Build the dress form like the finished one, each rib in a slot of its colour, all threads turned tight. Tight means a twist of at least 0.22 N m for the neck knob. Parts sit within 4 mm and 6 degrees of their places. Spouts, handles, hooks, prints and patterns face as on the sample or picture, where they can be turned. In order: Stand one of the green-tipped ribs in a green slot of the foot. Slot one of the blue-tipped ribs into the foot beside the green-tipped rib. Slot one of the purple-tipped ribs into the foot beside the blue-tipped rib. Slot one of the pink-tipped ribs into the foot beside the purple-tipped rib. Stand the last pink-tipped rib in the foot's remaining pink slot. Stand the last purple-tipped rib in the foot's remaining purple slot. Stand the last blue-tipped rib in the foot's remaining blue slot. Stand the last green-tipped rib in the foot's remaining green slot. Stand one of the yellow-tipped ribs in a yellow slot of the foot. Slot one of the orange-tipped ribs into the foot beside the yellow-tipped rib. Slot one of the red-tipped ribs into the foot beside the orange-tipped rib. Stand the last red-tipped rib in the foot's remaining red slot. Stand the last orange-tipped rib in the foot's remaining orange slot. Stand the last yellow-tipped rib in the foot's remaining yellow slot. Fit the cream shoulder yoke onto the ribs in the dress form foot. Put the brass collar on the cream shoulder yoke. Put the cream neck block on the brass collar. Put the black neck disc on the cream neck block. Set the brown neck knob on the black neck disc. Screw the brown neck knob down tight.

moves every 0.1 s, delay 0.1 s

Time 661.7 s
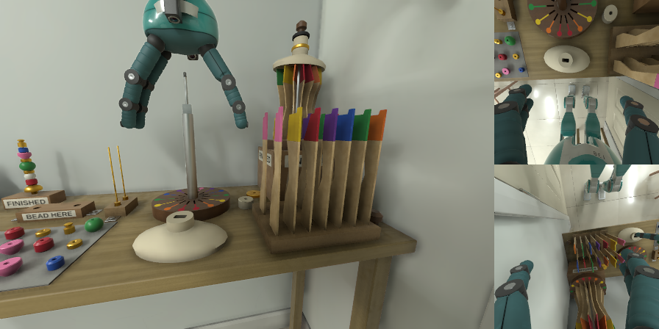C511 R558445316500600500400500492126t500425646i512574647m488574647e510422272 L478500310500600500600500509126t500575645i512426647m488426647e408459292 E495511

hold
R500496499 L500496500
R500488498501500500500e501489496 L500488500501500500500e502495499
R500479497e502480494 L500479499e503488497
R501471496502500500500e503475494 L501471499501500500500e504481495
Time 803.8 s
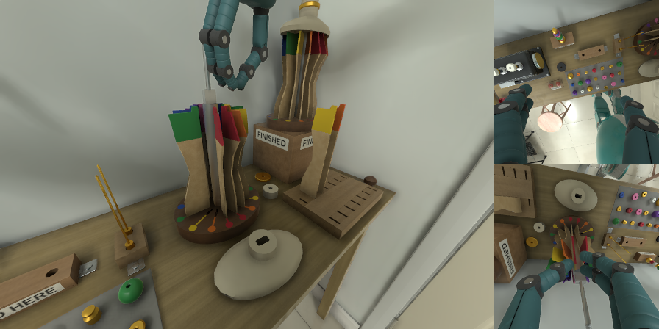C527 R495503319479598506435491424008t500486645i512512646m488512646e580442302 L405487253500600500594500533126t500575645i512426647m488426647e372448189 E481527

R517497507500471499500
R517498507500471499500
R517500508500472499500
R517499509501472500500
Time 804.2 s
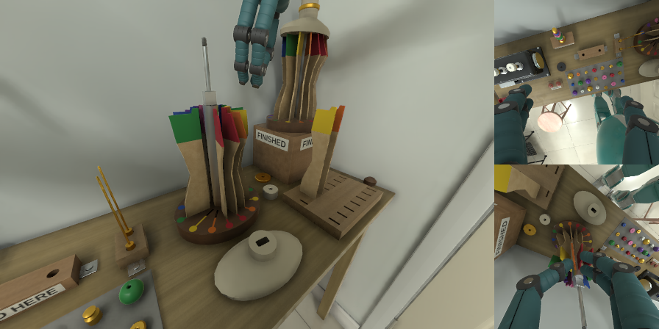C527 R502503322480598497472492404009t500486645i512513646m488513646e585445302 L405488253500600500594500533126t500575645i512426647m488426647e372448189 E481527

R517499508501471500500
R517499507501471499500
R517499507500471499500
R517500508500472499500
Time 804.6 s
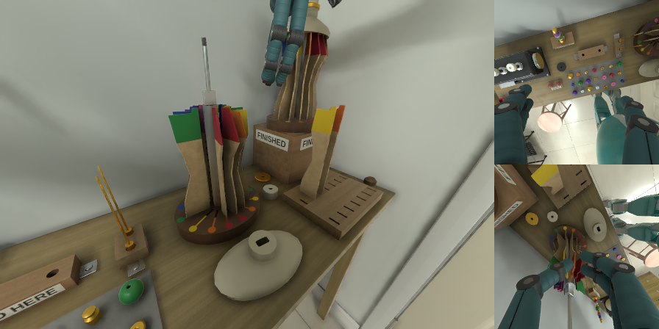C527 R510502326484598490514493401009t500486645i512513646m488513646e588448302 L405488253500600500594500533126t500575645i512426647m488426647e372448189 E481527

R517500508501472499500
R517500507501471499500
R516500507501472500500e501501500
R516501507501472500500e501500500
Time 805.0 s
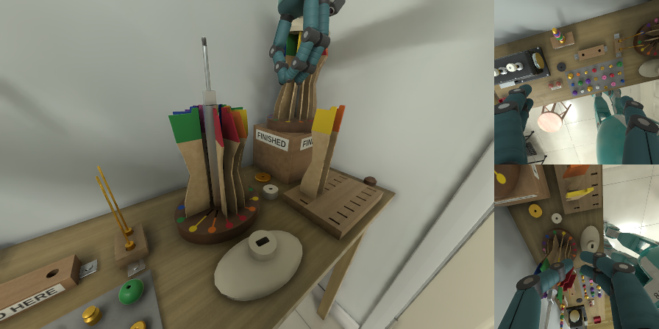C527 R517502329490598485554493416009t500486645i512513646m488513646e589450302 L405488253500600500594500533126t500575645i512426647m488426647e372448189 E481527

R517500507501472500500
R517501507501471499500
R517501507501471500500
R516501507501471500500
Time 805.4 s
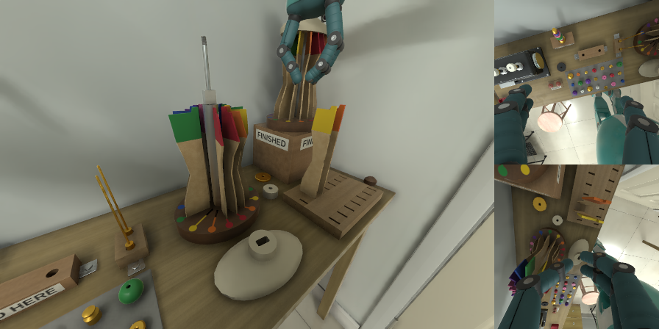C527 R525502332497599484584493446009t500486645i512513646m488513646e590451302 L405487253500600500594500533126t500575645i512426647m488426647e372448189 E481527

R517501507501472500500
R517501507501472500500
R517502507501472500500
R516502507500471500500
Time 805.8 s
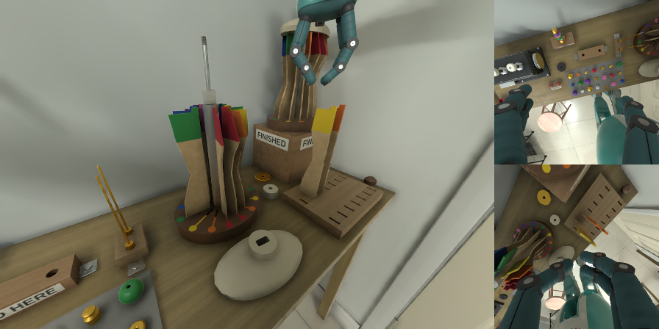C527 R532503335504599485599494485009t500486645i512513646m488513646e592452302 L405487253500600500594500533126t500575645i512426647m488426647e372448189 E481527

R517502507500472500500
R517503507501472500500
R517504506500472500500e507499496
R516505506500472500500
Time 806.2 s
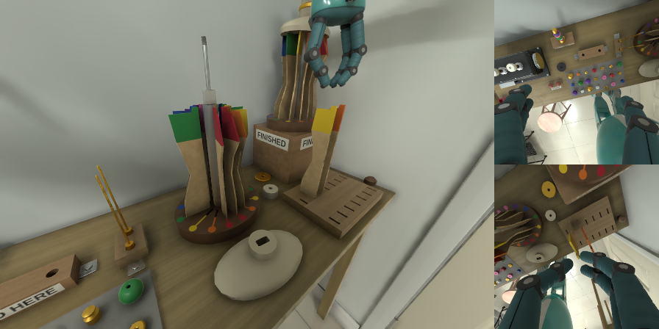C527 R540504338510599489596494527009t500486645i512513646m488513646e594454301 L405487253500600500594500533126t500575645i512426647m488426647e372448189 E481527

R515506506500474500500
R511511505500481500500
R507511503500488500500
R503507501500494500500
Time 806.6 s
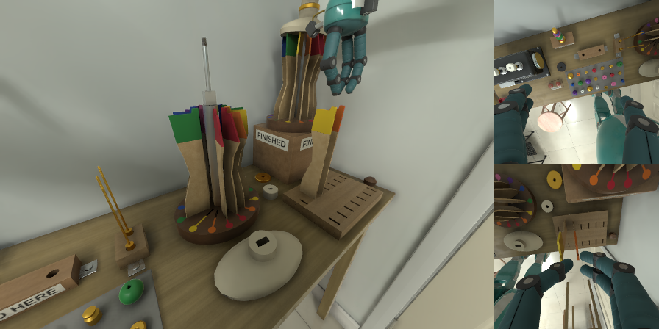C527 R546508341513599492582494556009t500486645i512513646m488513646e597455300 L405488253500600500594500533126t500575645i512426647m488426647e372448189 E481527

R501503500
hold
hold
R500506501
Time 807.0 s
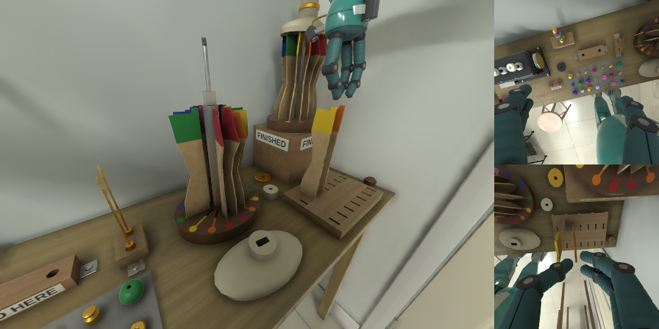C527 R546509341513599493580494559009t500486645i512513646m488513646e598455299 L405488253500600500594500533126t500575645i512426647m488426647e372448189 E481527

R500512501
R500515501
R500514500
R500511499
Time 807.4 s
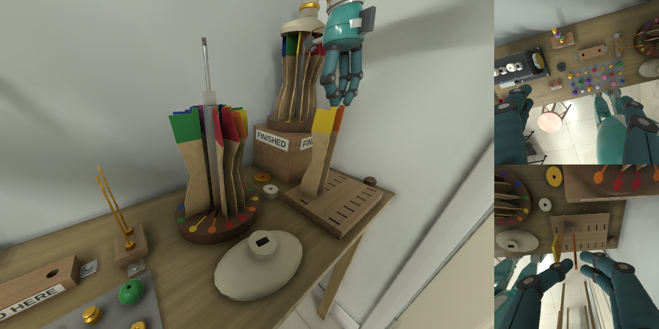C527 R546514341513599493580493559009t500486645i512513646m488513646e598457300 L405488253500600500594500533126t500575645i512426647m488426647e372448189 E481527

R500507500
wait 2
R500500500
hold
Rt500504500i500496500m500496500
hold
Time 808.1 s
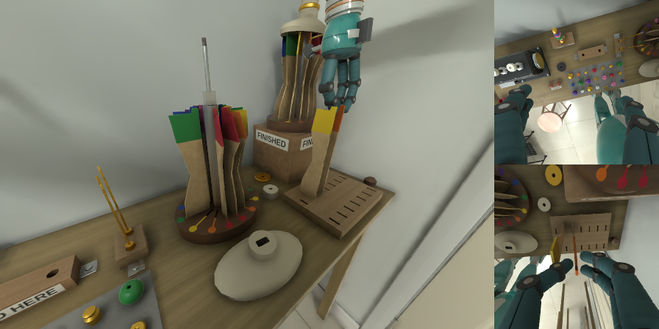C527 R546517341513599493580494559009t500486645i512513646m488513646e598458300 L405488253500600500594500533126t500575645i512426647m488426647e372448189 E481527

Rt500505500i500495500m500495500
Rt500505500i500495500m500495500
Rt500499500i500495500m500495500
Rt500504498i500497499m500497499
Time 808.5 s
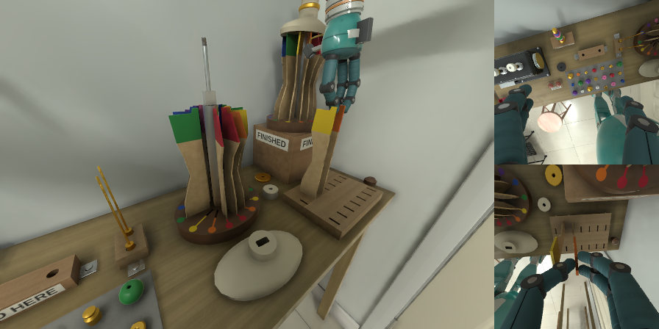C527 R546517341513599493580494559001t500490646i512509647m488509647e598458300 L405488253500600500594500533126t500575645i512426647m488426647e372448189 E481527

Rt500513494i500492496m500492496
Rt500521489i500487493m500487493
R500499500t500521488i500486492m500486492
R500493500i500484492m500484492
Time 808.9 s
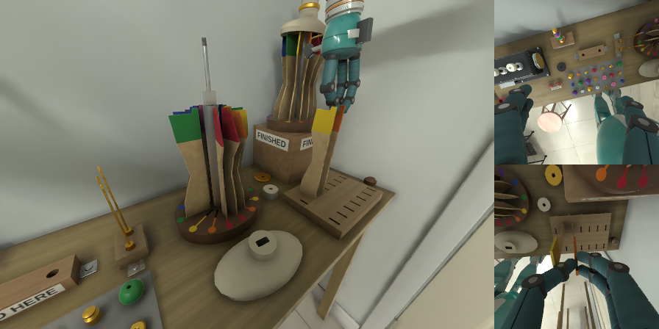C527 R546517341513599493580493559000t500492645i512507646m488507646e598458300 L405488253500600500594500533126t500575645i512426647m488426647e372448189 E481527

R500486500t500520489
R500481500
R500480500
R500487500
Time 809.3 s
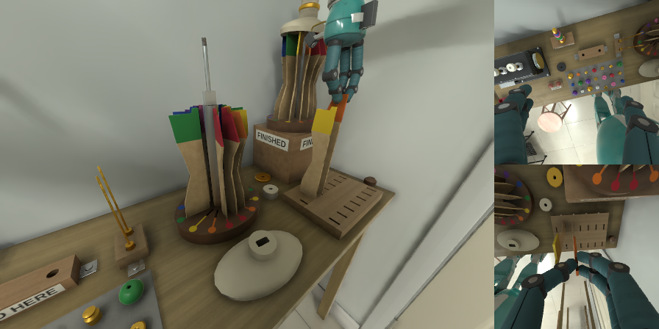C527 R546510341513599493580493559000t500492645i512507646m488507646e598457300 L405488253500600500594500533126t500575645i512426647m488426647e372448189 E481527

R500495500
R500500500
hold
R500500499500499500500
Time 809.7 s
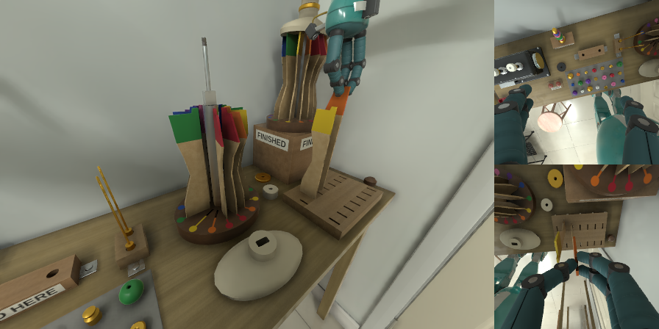C527 R546508341513599493580494559000t500492645i512507646m488507646e597455299 L405488253500600500594500533126t500575645i512426647m488426647e372448189 E481527

R505497493500496500500
R511493486500491499500
R514492476501484499500
R513492468500478499500
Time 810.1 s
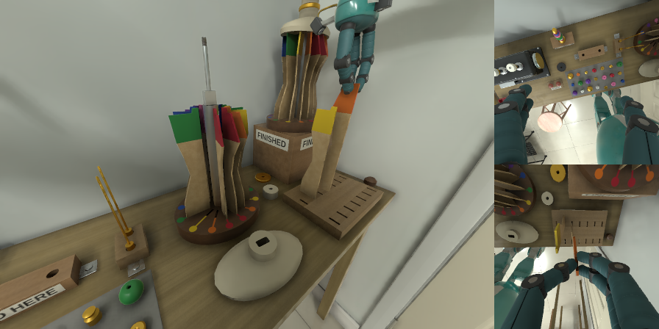C527 R549506337515599494574493567000t500492645i512507646m488507646e600455298 L405488253500600500594500533126t500575645i512426647m488426647e372448189 E481527

R505493466500475499500e517492486
R493493469499473499500e507490492
R480493472499472499500e496494501
R470493475499473499500e486497509
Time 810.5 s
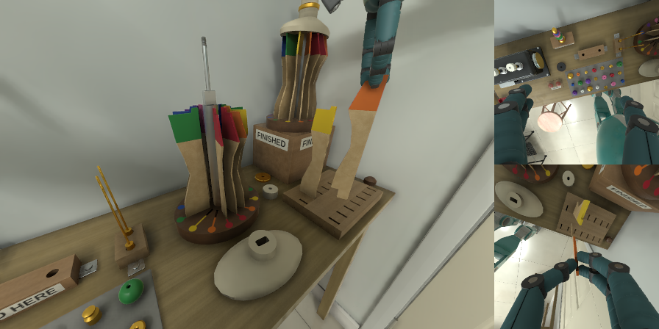C527 R549503323517598501544491590000t500492645i512507646m488507646e608451292 L405487253500600500594500533126t500575645i512426647m488426647e372448189 E481527

R464495478499473499500e478497514
R460495479499473499500
R457495480499472499500
R456496481500472500500
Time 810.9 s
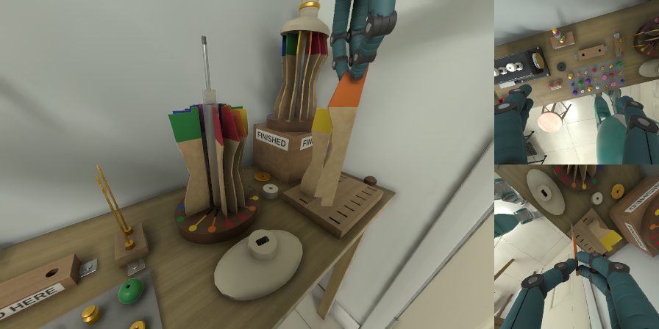C527 R533500314518598508504491600000t500492645i512507646m488507646e599449297 L405487253500600500594500533126t500575645i512426647m488426647e372448189 E481527

R455497482500473500500
R454498483500473500500
R454499485500473500500e458497511
R455499486500473499500e459497508
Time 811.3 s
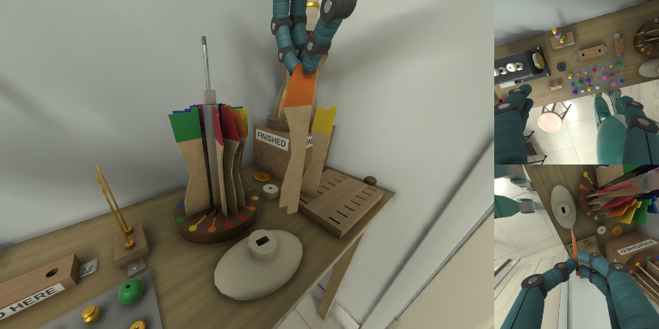C527 R514499306514598515462491592000t500492645i512507646m488507646e582449304 L405487253500600500594500533126t500575645i512426647m488426647e372448189 E481527

R458500488500473499500e461500506
R459501490500472500500e465502504
R463505493500472500500
R465504497501473501500
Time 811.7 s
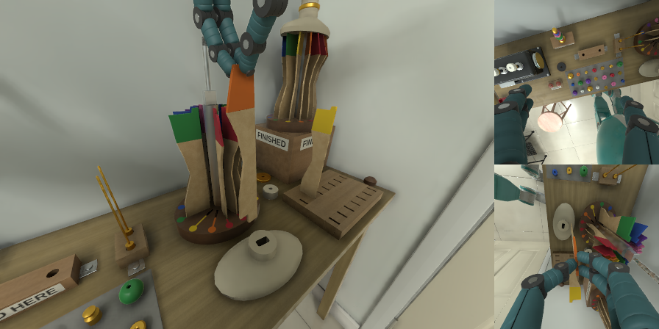C527 R495500301509598520428492569000t500492645i512507646m488507646e565449307 L405488253500600500594500533126t500575645i512426647m488426647e372448189 E481527

R470506502501473500500
R476507507500472500500
R484509515500472500500
R491510522500474501500
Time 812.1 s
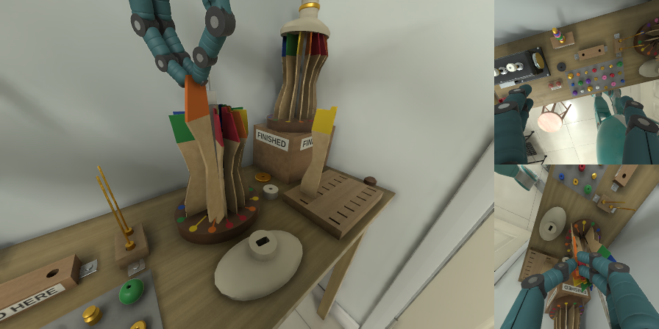C527 R483502302500598522406492534000t500492645i512507646m488507646e556452308 L405488253500600500594500533126t500575645i512426647m488426647e372448189 E481527

R497511525500478501500
R500512523501483500500
R502512516501489500500
R501510509500494500500
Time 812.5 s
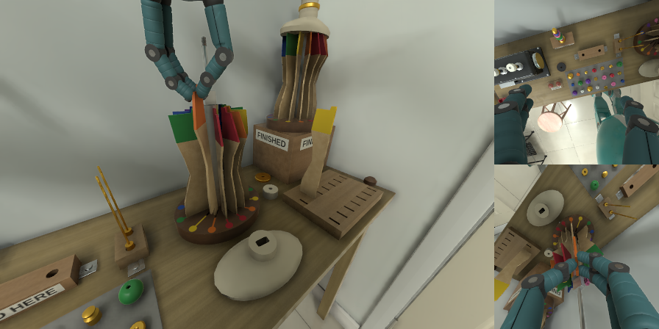C527 R481507312494597522400492505000t500492645i512507646m488507646e559457309 L405488253500600500594500533126t500575645i512426647m488426647e372448189 E481527

R501506504
R500502501
hold
hold
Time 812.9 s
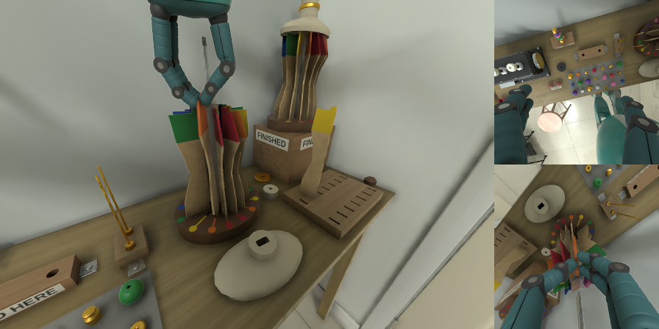C527 R482510314493598521400493502000t500492645i512507646m488507646e560459309 L405488253500600500594500533126t500575645i512426647m488426647e372448189 E481527

R499501500
R498501500
hold
R499501499
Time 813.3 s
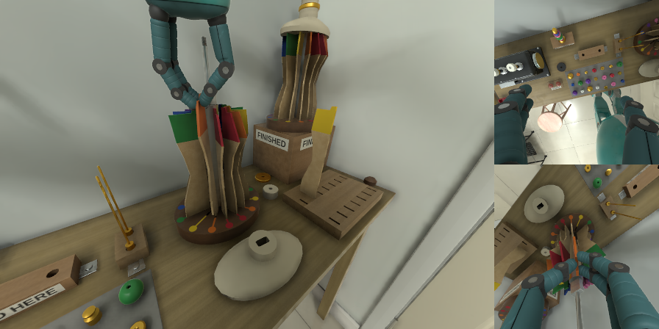C527 R481510314493598521400493502000t500492645i512507646m488507646e560459309 L405488253500600500594500533126t500575645i512426647m488426647e372448189 E481527

R500504499t500519490
R500507500
hold
hold
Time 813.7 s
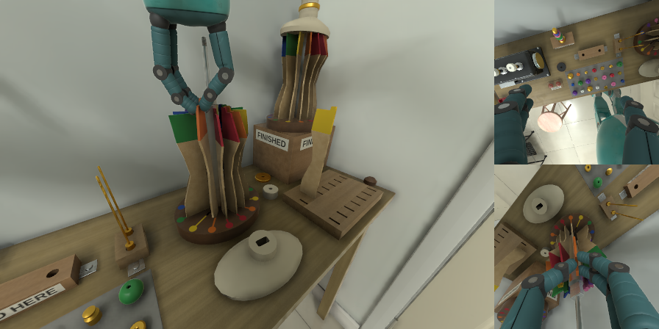C527 R481512314493598521400492502000t500492645i512507646m488507646e560460309 L405488253500600500594500533126t500575645i512426647m488426647e372448189 E481527

hold
R501503500
R501507500500500501500
R501508501
R501507501
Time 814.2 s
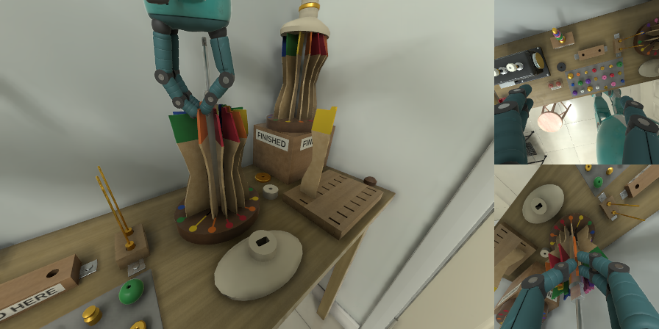C527 R481513314493597521400492502000t500492645i512507646m488507646e560461309 L405488253500600500594500533126t500575645i512426647m488426647e372448189 E481527

hold
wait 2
R501502500t500510496i500492497m500492497
Rt500499500i500499500m500499500
R500497500t500498500i500501500m500501500
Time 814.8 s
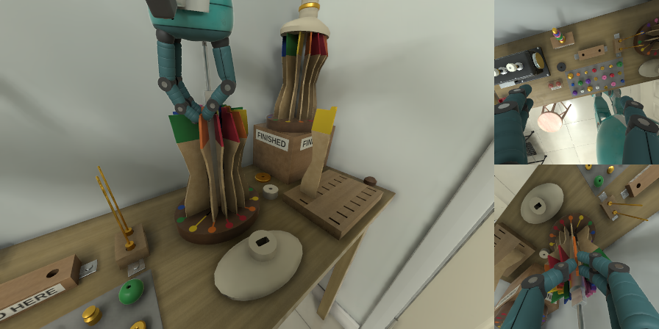C527 R481515314492597521400491502000t500492645i512508646m488507646e561462310 L405488253500600500594500533126t500575645i512426647m488426647e372448189 E481527

R500491500t500498500i500503500m500503500
R503481499500504500500t500498499i500503499m500503499
R508476499500509501500i500503500m500503500
R517479498500517501500t500498500
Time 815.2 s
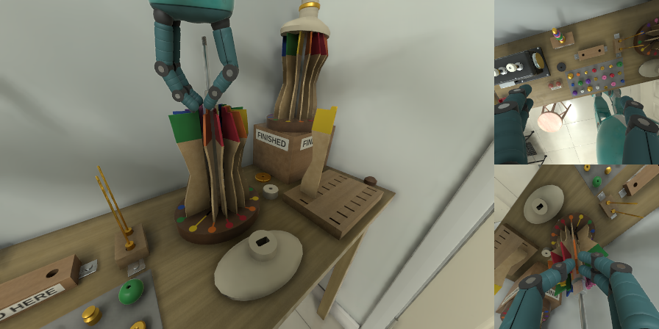C527 R483509314493597521401491506004t500489645i512510646m488510646e561460309 L405488253500600500594500533126t500575645i512426647m488426647e372448189 E481527

R523485498499524500500t500498501
R526490500499527500500i500501500m500501500
R526494502499528500500i500501500m500501500e515491497
R525497504499529500500t500499500m500501500
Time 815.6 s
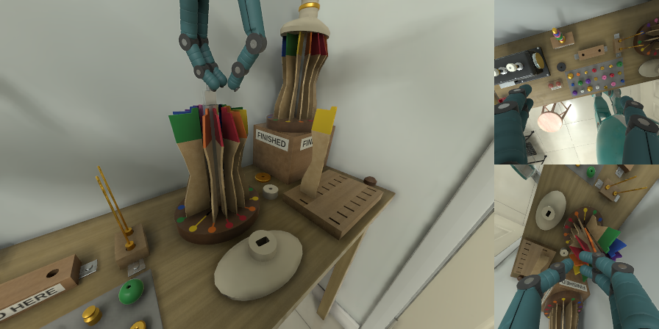C527 R491504314498598522407490536008t500487645i512512646m488512646e566456308 L405488253500600500594500533126t500575645i512426647m488426647e372448189 E481527

R524497506499529500500
R523499507499528500500
R523499509499528500500
R522499511499529500500
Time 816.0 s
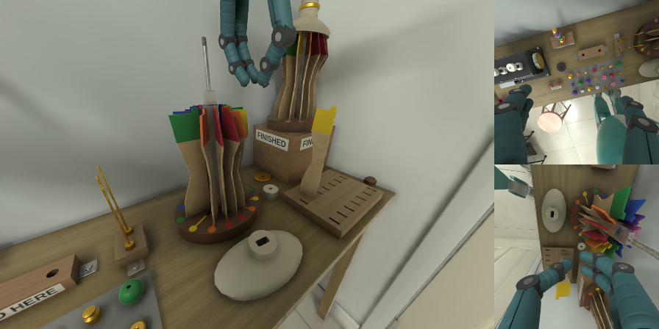C527 R503502316508598519434491575009t500486645i512512646m488513646e573453307 L405488253500600500594500533126t500575645i512426647m488426647e372448189 E481527

R522499511499529500500
R521500511499529500500
R521501512499528500500
R521501513499528500500
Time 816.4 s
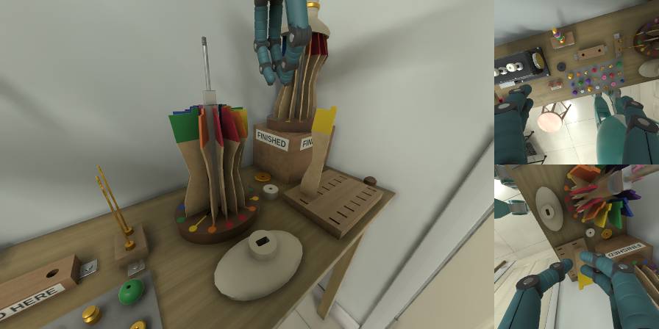C527 R511502321513598514467491594009t500486645i512512646m488513646e578453306 L405487253500600500594500533126t500575645i512426647m488426647e372448189 E481527

R521501514500529501500
R521501514500529501500e513497496
R521501513500528501500
R520501514500528501500
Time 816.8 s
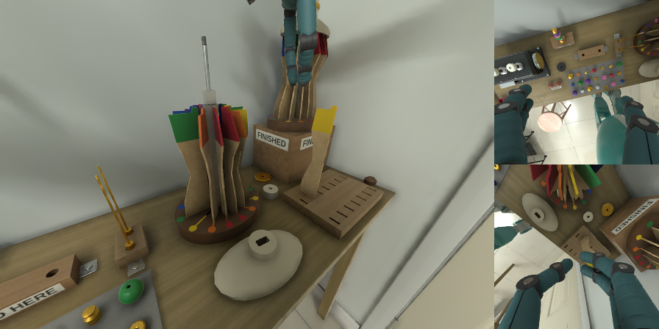C527 R522502327516599505515493599009t500486645i512512646m488513646e584453305 L405487254500600500594500533126t500575645i512426647m488426647e372448189 E481527

R521502514500528500500
R521503514500528500500
R521503515500528501500
R520505514500528501500
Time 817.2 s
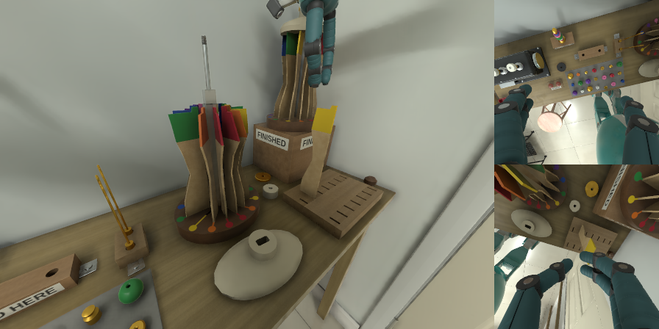C527 R531503333516599498554493584009t500486645i512512646m488513646e589453303 L405487253500600500594500533126t500575645i512426647m488426647e372448189 E481527

R518508513500525500500
R513511510500518499500
R508512506500511500500
R504508502500505500500
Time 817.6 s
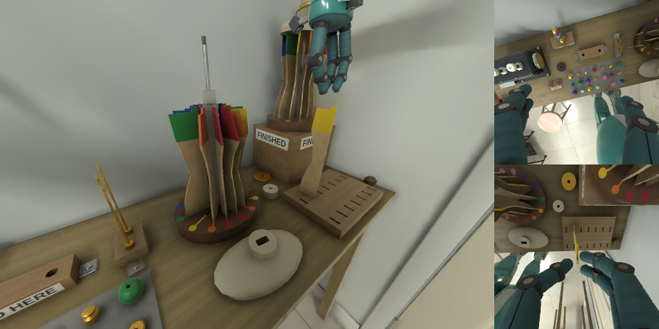C527 R538507338514599493578494562009t500486645i512512646m488513646e593455302 L405487253500600500594500533126t500575645i512426647m488426647e372448189 E481527

R501503501501502500500
hold
hold
R500506499
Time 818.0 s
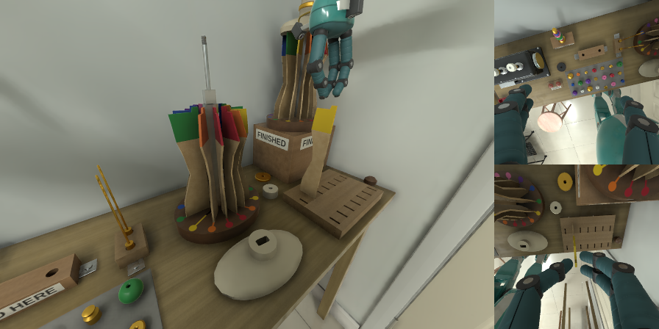C527 R538508338513599493580493559009t500486645i512512646m488513646e594456302 L405487253500600500594500533126t500575645i512426647m488426647e372448189 E481527

R500512499
R500515500
R500514500
R499511500
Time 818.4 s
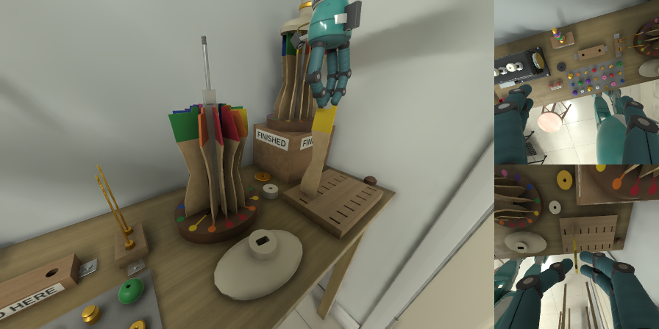C527 R538513338513599493580493559009t500486645i512512646m488513646e594458302 L405487253500600500594500533126t500575645i512426647m488426647e372448189 E481527

R500507500
R500503500
hold
R500500500
